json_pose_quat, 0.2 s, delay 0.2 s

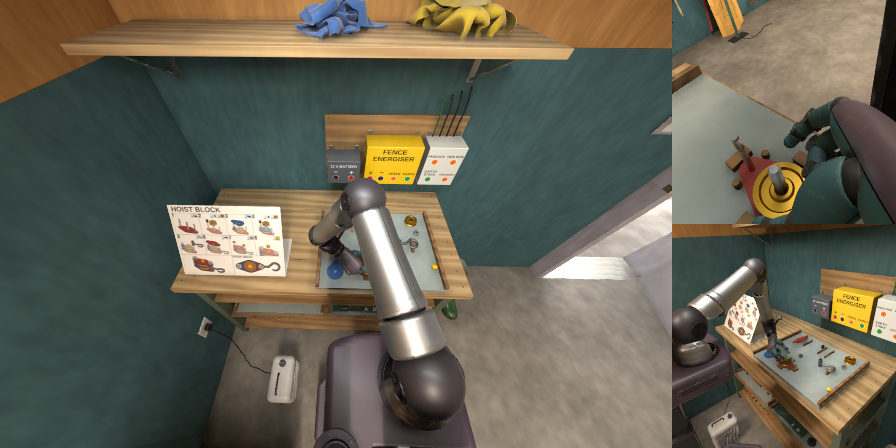R 465 43 70, 31 -65 -70, -91 -41 -2, 45, tips 14 6 124, 14 88 125, 6 44 68, -10 42 60, -22 40 54. Base. Camera 20 157 864, 63 2 -78, 3 -100 0
{"arm": {"position": [0.465, 0.043, 0.070], "rotation": [0.202, 0.772, -0.503, 0.333], "gripper": 0.045, "thumb": [0.014, 0.006, 0.124], "index": [0.014, 0.088, 0.125], "middle": [0.006, 0.044, 0.068], "ring": [-0.010, 0.042, 0.060], "little": [-0.022, 0.040, 0.054]}, "base": [0.000, 0.000, 0.000]}

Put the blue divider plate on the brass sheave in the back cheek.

{"arm": {"position": [0.458, 0.093, 0.123], "rotation": [0.106, 0.887, -0.302, 0.332], "gripper": 0.043, "thumb": [0.015, 0.007, 0.124], "index": [0.015, 0.086, 0.125], "middle": [0.006, 0.043, 0.074], "ring": [-0.010, 0.039, 0.065], "little": [-0.021, 0.040, 0.059]}}
